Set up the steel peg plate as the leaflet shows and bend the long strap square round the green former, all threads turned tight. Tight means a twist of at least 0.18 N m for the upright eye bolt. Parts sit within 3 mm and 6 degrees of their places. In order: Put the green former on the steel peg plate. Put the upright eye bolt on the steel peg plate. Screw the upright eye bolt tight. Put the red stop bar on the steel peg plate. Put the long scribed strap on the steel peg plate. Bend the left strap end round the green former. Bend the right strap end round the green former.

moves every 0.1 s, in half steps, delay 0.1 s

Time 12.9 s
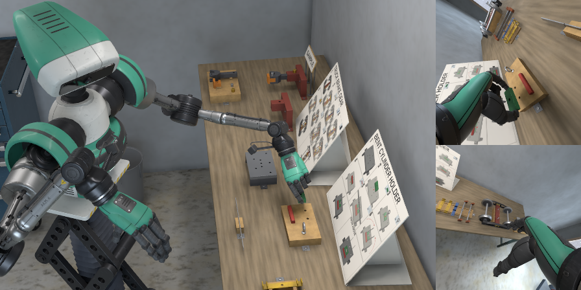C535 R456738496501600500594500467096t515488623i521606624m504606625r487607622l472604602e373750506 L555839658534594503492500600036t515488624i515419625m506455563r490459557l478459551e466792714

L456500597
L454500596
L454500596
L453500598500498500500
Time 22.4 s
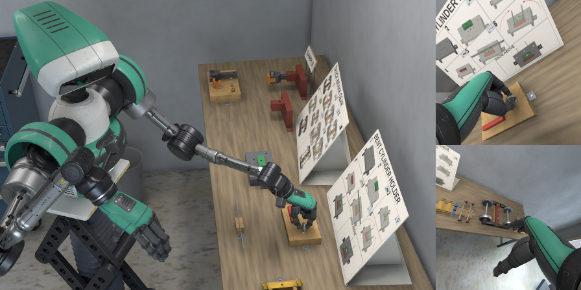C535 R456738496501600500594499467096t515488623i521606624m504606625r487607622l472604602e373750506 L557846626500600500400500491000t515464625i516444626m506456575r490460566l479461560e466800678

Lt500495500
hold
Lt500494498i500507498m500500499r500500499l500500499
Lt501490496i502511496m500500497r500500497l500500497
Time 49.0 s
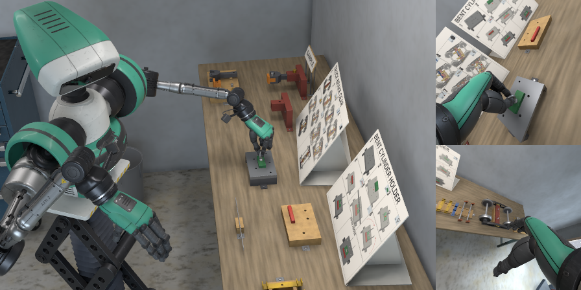C535 R456738496501600500594500467096t515488623i521606624m504606625r487607622l472604602e373750506 L528839714500600502425499566000t515458623i517448626m506456568r490460561l479460555e430780747

L498494499498610499500m500500497l500499498
L498494499498614499500m500500497r500499497l500499498
L497494501500612500500m500500497l500500498
L497494501501612498500l500499498
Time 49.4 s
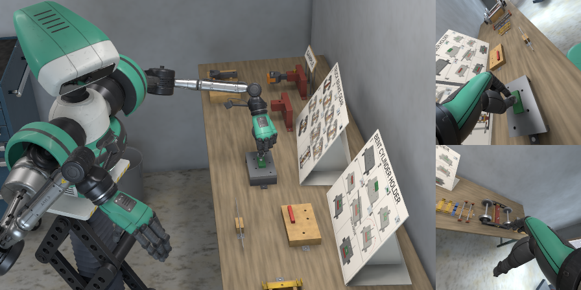C535 R456738496501600500594499467096t515488623i521606624m504606625r487607622l472604602e373749506 L528839714501600500484500599000t515458624i517449625m506456565r490459558l478459553e443779743

L497494501501612498500m500499498r500499499
L497494501503612499500
L500494500502600501500r500498499
L500494500502560501500
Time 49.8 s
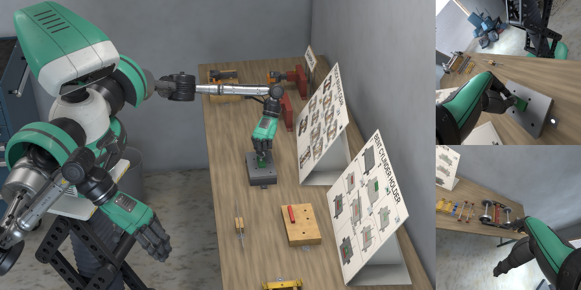C535 R456738496500600500594500467096t515488623i521606624m504606625r487607622l472604602e373749506 L528839715501600499564500577000t515458624i517449625m506455563r490458556l478458551e465779728

Lt501487495
L497494501
L497494501500500500500
hold
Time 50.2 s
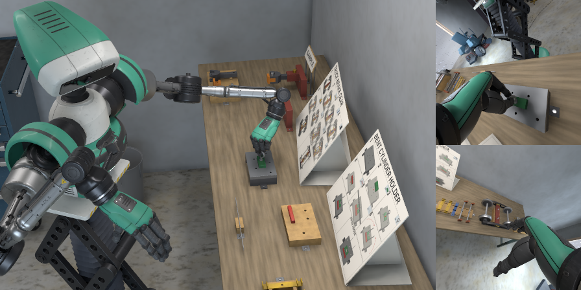C535 R456738496501600500594500467096t515488623i521606624m504606625r487607622l472604602e373749506 L528839715501600500571499571000t515459624i517449625m506455563r490457556l478458551e467778726

hold
L498496499500458500500t501492497i502509497
L498496499500416500500t500498499i500502499
L498496499498394499500t500501500i500499500
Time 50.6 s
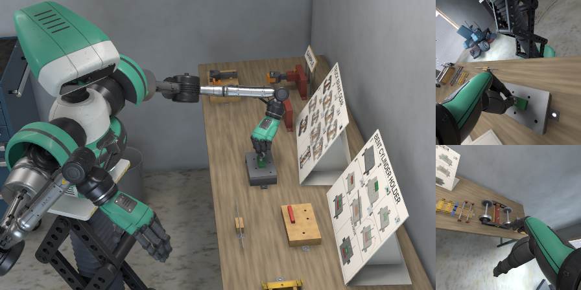C535 R456738496500600500594500467096t515488623i521606624m504606625r487607622l472604602e373749506 L528839715501600501549499587000t514459624i517449625m506455563r490457556l478458551e462780731

L498496499498392499500i499498500
L498496499498392499500t501501500i500498500
L499498497496392499500t501501500i499498500
L501498498496392499500t502506500i499491500m500500502r500501502l500501501
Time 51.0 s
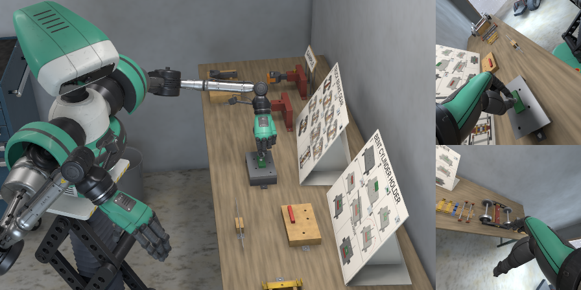C535 R456738496501600500594499467096t515488623i521606624m504606625r487607622l472604602e373749506 L528838715500600501486499599000t513462624i517447625m506455563r490457556l478458551e448779741

L501498498498392499500t503514500i498484499m500503504r500503503l501503503
L501498498498394499500t504520499i499477498m500500505r500502506l501502505e426500520
L501498498496396499500t504519499i499479498m500502506r500501504l500501503e433528499
L501498498498398499500t501508500i500490500m500500507r500500503l500500502
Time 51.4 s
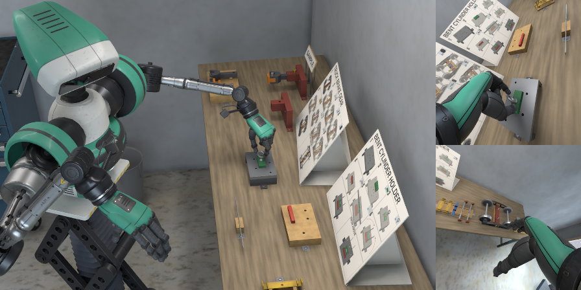C535 R456738496501600500594499467096t515488623i521606624m504606625r487607622l472604602e373749506 L528838714500600501422499563020t516478624i515429624m507456567r490460560l479461555e432777748

L503500499500398500500t499498500i500502501m500500506r500500502l500500502e464552476
L503500499501398498500t498494501i500506502r500500502
L503500499501394498500t499496501i500500501r500500504l501500504
L503498499500392500500t500496501i500503501
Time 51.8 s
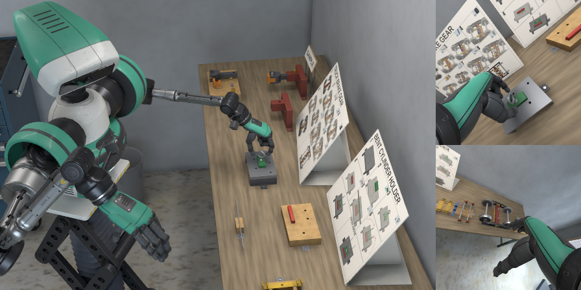C535 R456738496501600500594500467096t515488623i521606624m504606625r487607622l472604602e373750506 L528838714500600500400500496023t515479624i515426625m507456574r490459563l478461557e424787743

L502500501500392500500t500496500i500505500
L502500501500394500500t500495500i500505500
L503500499501396503500t500495500i500506500
L501500496501428503500t500496500i500506500
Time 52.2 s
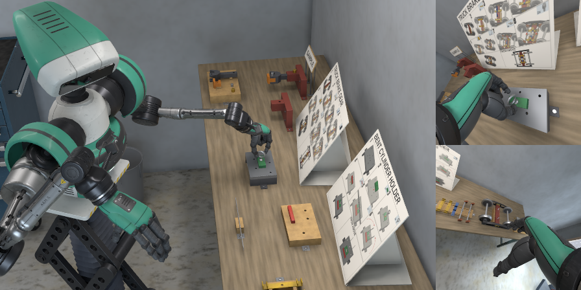C535 R456738496501600500594499467096t515488623i521606624m504606625r487607622l472604602e373750506 L529838715501600499430500429017t515475625i515430626m507456574r490459566l479461560e430801730

L499500496501468503500t500495500
L498500499501492503500t499495500i500506500
Lt500495500i501506500
Lt500495500i501506500
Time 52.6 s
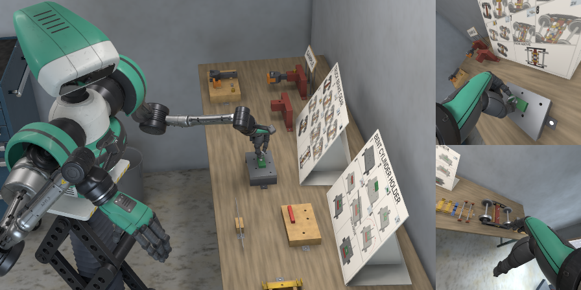C535 R456738496501600500594500467096t515488623i521606624m504606625r487607622l472604602e373750506 L529838714500600500449500414008t515469625i515436626m507456574r490459566l479461560e436805723

L500502500500504500500t500495500i501506500
L500502500500538500500t500495500i500506500
L500500500500582500500t500495500i500506500e449462567
L496498499502610501500t500495500i501506500
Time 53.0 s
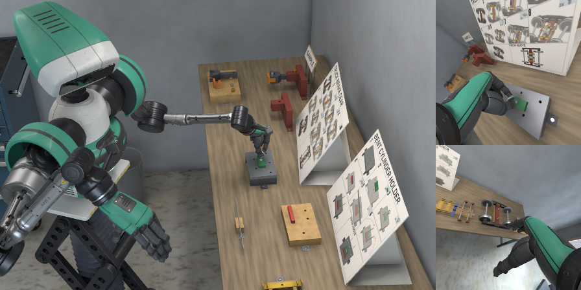C535 R456738496501600500594500467096t515488623i521606624m504606625r487607622l472604602e373750506 L529838714500600500435500424000t515463625i516444626m507456574r490459566l479461560e435804725

L496498499501618498500t500495500i501504500
L496498499501620498500t499496498i501508497
L496498499499620497500t500492496i502513495m500500498r500500498l500500498
L498498499499614497500t500488495i503518493m500500497r500500497l500500497
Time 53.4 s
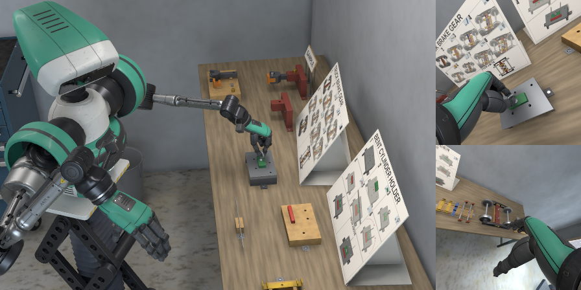C535 R456738496501600500594499467096t515488623i521606624m504606625r487607622l472604602e373749506 L528839714499600501400499496000t516460625i516445626m507456574r490459566l479461560e425791740

L498496499499604497500l501500497
L498494499501600498500t501489496m500500497r500500497l501500497e539460515
L498494499499600497500i502513495m500500497r500500497
L498494499498604499500m500500497l500500498
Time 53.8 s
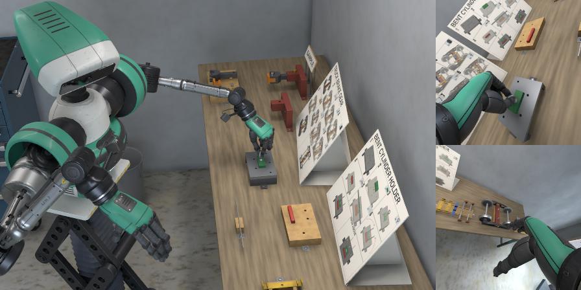C535 R456738496501600500594500467096t515488623i521606624m504606625r487607622l472604602e373749506 L528839714500600502429499571000t515457623i517448625m507456570r490460562l479461556e432777748

L498494499498606499500m500500497r500500497l500500498
L500494500500608500500m500500497l500500498
L500494500501608498500t502489496m500500497r500500497l500499498e591518448
L498494499501608498500m500500497l500499498
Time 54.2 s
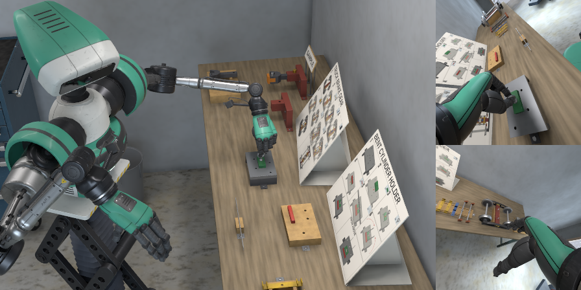C535 R456738496501600500594500467096t515488623i521606624m504606625r487607622l472604602e373749506 L528839714500600501488499599000t515458623i517448625m507456566r491460559l479461554e444777744

L498496499501610498500
L498494499502614501500m500499498r499499499l500499499
L498494499502584501500
L500494500502540501500
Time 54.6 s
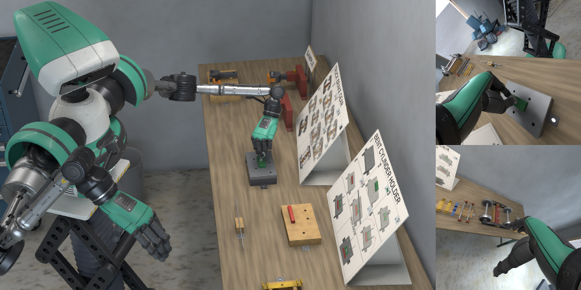C535 R456738496500600500594500467096t515488623i521606624m504606625r487607622l472604602e373749506 L528839715501600499560500580000t516459624i517449625m507456563r490459557l479459552e462779731

Li502511495r500499499l500499499
L497494501t500492497i501507497m500500499
Lt500495498i501504499m499500500r500498499
Lt500494498m500500501r500499500l500500501
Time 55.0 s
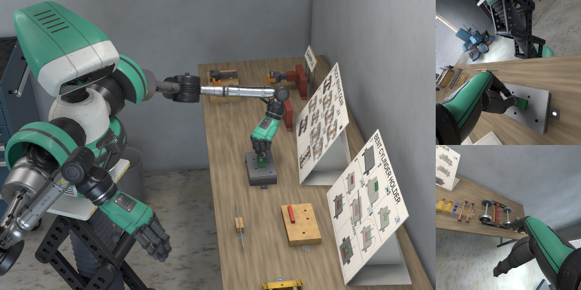C535 R456738496501600500594500467096t515488623i521606624m504606625r487607622l472604602e373749506 L528839715501600499567500574000t516459624i517448625m506455563r490458556l478458551e466779727

L498496499502470501500t500497499i500503499m500500501
L499498497500428500500t501500500i500502499m501500500r500501500l500501500
L498498499500398500500t500501500i500500499r500501500l500500499
L497498501498390499500i500498500
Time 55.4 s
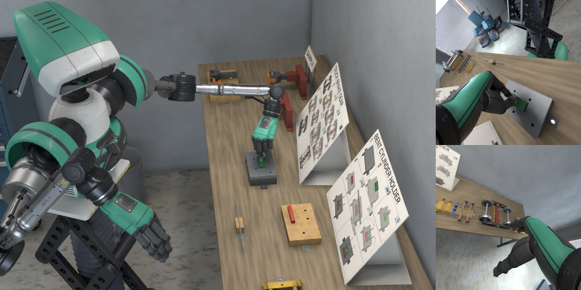C535 R456738496501600500594500467096t515488623i521606624m504606625r487607622l472604602e373749506 L528839714501600500540499591000t516461624i517448625m507455563r490458556l478459551e462779731

L497498501498388499500t501501500i500498500
L498498499498388499500t501503500i499496500
L499498497498390499500t501510500i498490500m499500502r500501504l500500501
L501498498496390499500t502517499i498482500m499501507l501502505
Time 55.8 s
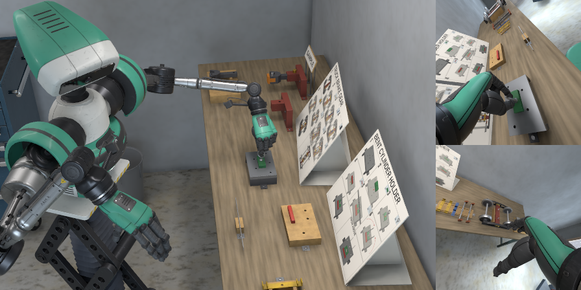C535 R456738496501600500594500467096t515488623i521606624m504606625r487607622l472604602e373749506 L528838714500600502456499590001t514466624i516444625m507455563r490459557l478458551e439777746

L501498498496392499500t503519499i499480500m499501505r500501507l501502504e424510515
L501498498498396499500t502515498i499483499m500503505l501502506e436532496
L501500498500398500500t500503500i500494500m500501504r500500504
L504500501501396498500t499496501i500502500m500500505r500500502l500500504
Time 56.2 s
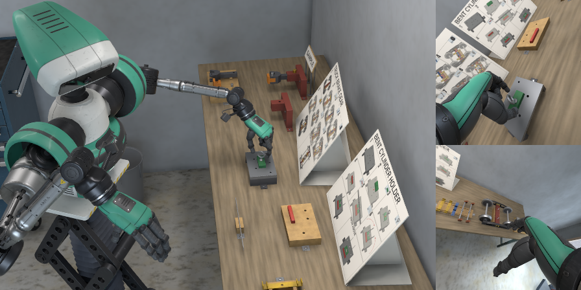C535 R456738496501600500594499467096t515488623i521606624m504606625r487607622l472604602e373749506 L528838714499600500407499537028t516484623i515423625m506458570r490460564l479461557e426781747

L504502501501394498500i500505501r500500502
L502500501500392500500
L503498499500390500500t500497500
L503500499500390500500t500496500i500505500
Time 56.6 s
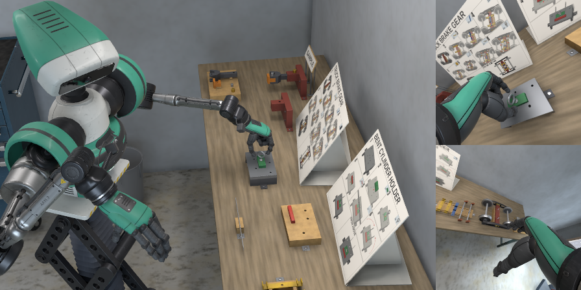C535 R456738496501600500594499467096t515488623i521606624m504606625r487607622l472604602e373749506 L528838714500600499404499472021t515478624i515427626m506457574r490460566l478461559e425791741

L502500501502390501500t500496500i500506500
L502500501501390503500t499496500i500506500
L501500498501408503500t499496500i500506500
L499500496501450503500t500496500i501506500
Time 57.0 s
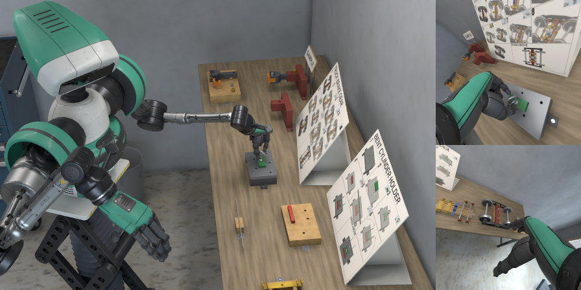C535 R456738496501600500594499467096t515488623i521606624m504606625r487607622l472604602e373749506 L529838715501600499450499413014t515474624i515433626m506457574r490460566l478461559e435803725

Lt500496500i500506500
Lt500496500i500506500
L499500502t500496500i500506500
Lt500496500i501506500
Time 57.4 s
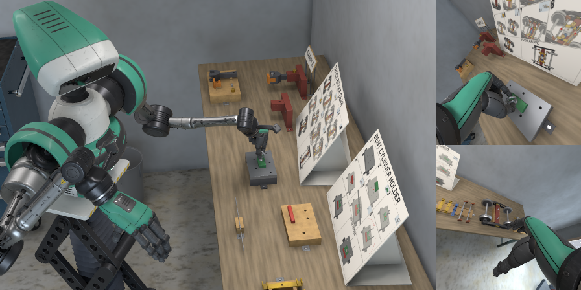C535 R456738496501600500594499467096t515488623i521606624m504606625r487607622l472604602e373749506 L528838714500600500462500407006t515469624i515440626m506457574r490460566l478461559e440805720

L500500500500520500500t500495500i501507500
L500500500500560500500t500495500i501507500
L498500499502594501500t500495500e439464577
L498498499501610498500t500495500i500502499
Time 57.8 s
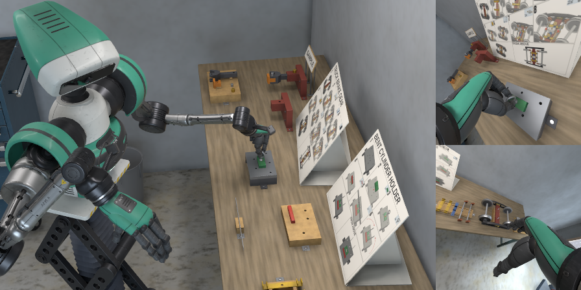C535 R456738496501600500594500467096t515488623i521606624m504606625r487607622l472604602e373749506 L529838715499600500432500427000t515463624i516447626m506457574r490460566l478461559e433801728

L497498497501612498500t500495500
L497498497501612498500t500498499i501505499
L499498497501610498500t500493497i502512496m500500498r500500498l501500499
L499498497498608499500t500489495i503518493m500500497r500500497l501500497
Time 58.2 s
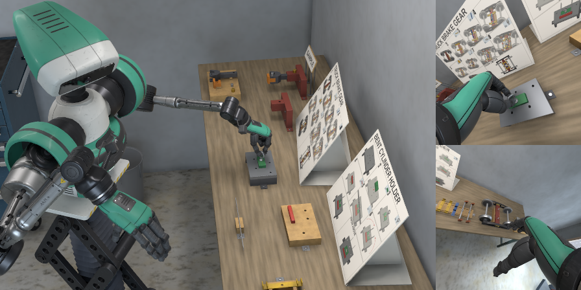C535 R456738496501600500594499467096t515488623i521606624m504606625r487607622l472604602e373749506 L528839714499600501400499496000t516460624i516445626m506457574r490460566l478461559e424789742

L496498499498604499500i503519492m500500497
L497496501499600497500t501489496i503515494m500500497r500500497
L497494501499598497500m500500497r500500497l501500498
L497494497498602499500m500500497l501500498e557490493
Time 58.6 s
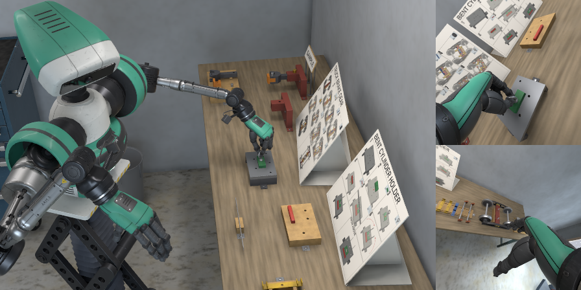C535 R456738497501600500594500467096t515488623i521606624m504606625r487607622l472604602e373749506 L528839715500600501422499562000t515458623i520450625m506456570r490460562l479460556e430777749

L497494497500608500500t502490496m500500497r500500497l500500498
L499494497498610499500t503490496m500500497l500500498
L498494499498610499500
L496494499500610500500t504489496m500500497r500499498l500499498
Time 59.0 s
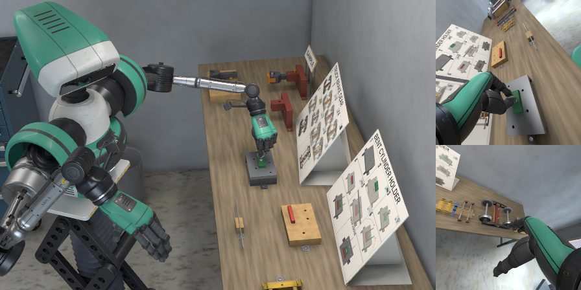C535 R456738496500600500594500467096t515488623i521606624m504606625r487607622l472604602e373750506 L528839714501600500486500599000t515458623i519450625m506456566r490460559l479460554e446777743

L496494501503610499500
L497494501503612499500
L497494501502610501500m500499498r499499498l500499499
L497492501502576501500
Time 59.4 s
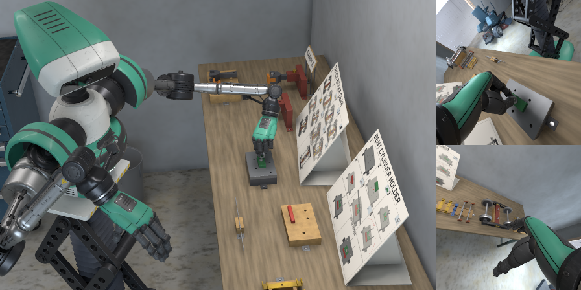C535 R456738496500600500594500467096t515488623i521606624m504606625r487607622l472604602e373750506 L528839715501600500560499580000t515458623i519450625m506456564r490459557l479459552e464779729

L497492501502534501500
L497494501t504488495i500512495r500498499l500499499
hold
L497494501500496500500t503489496i499511496
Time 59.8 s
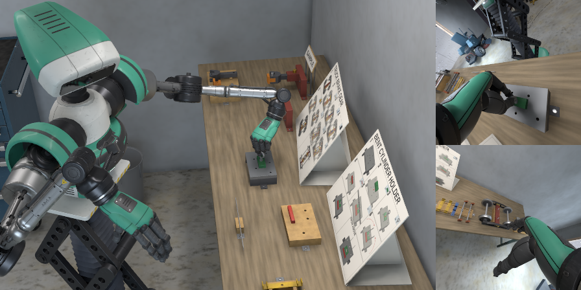C535 R456738496500600500594500467096t515488623i521606624m504606625r487607622l472604602e373750506 L528839715501600500571499570000t516459623i519450625m506455562r490458556l478458551e467778727

L498496499500464500500t501496499i500505499r500501500
L498496499500424500500t500501500i501500500l500501501
L497496501498400499500i502499500
L497496501498392499500t501501500i501498500
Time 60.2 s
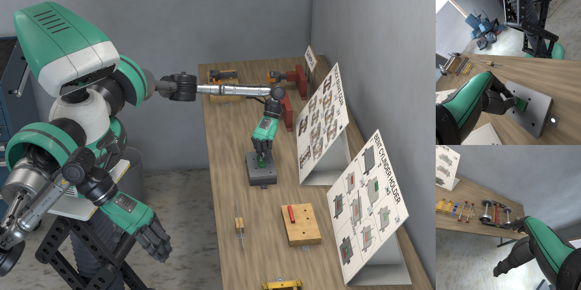C535 R456738496501600500594500467096t515488623i521606624m504606625r487607622l472604602e374750506 L528839714501600501536499593000t514462624i519450625m506455562r490458556l478459551e459779734

L500496500498392499500t502500500i501497500
L500496500496394499500t503502500i501493500m500500501r500500501
L501496498496394499500t503510500i499480500m500501505r500501504l501502503
L501496498496392499500t504519499i497475497m500502507
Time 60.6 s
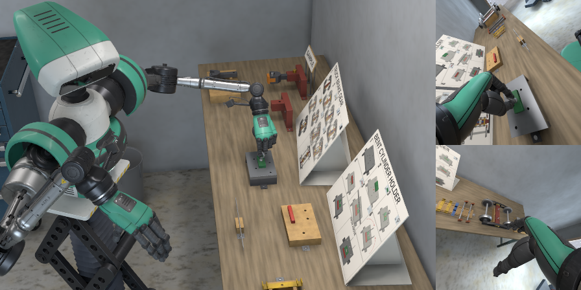C535 R456738496501600500594500467096t515488623i521606624m504606625r487607622l472604602e373750506 L528839715500600501473499596000t513464624i520447626m506455563r490458556l478459552e445777744

L499496496498394499500t504520499i497483499m500502508r500501507l501501506
L499496496498398499500t502514499i497494500m500500506l501500504e433508512
L502496494497402497500t499501500i498501501m500499505l500500503e440552485
L505496497497400497500t498495501r500500502l500500502e451570469
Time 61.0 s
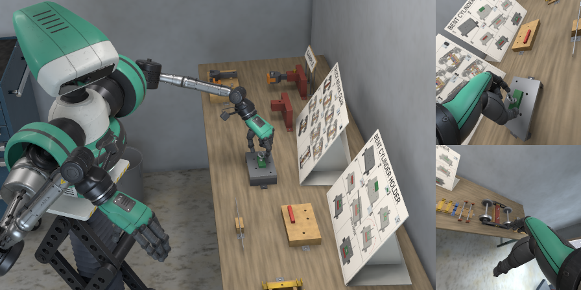C535 R456738496501600500594499467096t515488623i521606624m504606625r487607622l472604602e373749506 L528839714499600501412499547027t517484623i516427625m506457572r490460564l479461558e428778748

L504496499499396497500r500500502
L504496499499392497500t499496501
L504496499499392497500t500497500i500504500
L504496499498392499500t500496500
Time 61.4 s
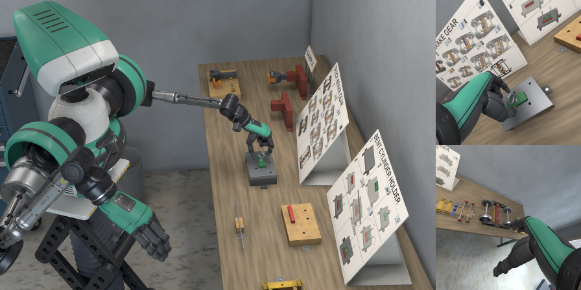C535 R456738496501600500594499467096t515488623i521606624m504606625r487607622l472604602e373749506 L528839715499600500403499476021t515478624i515428625m506457574r490460566l478461559e425792739

L503496499500392500500t500495500
L503496499500392500500i500504500
L503496499500410500500t500496500
L501498498501450498500t500496500i500504500
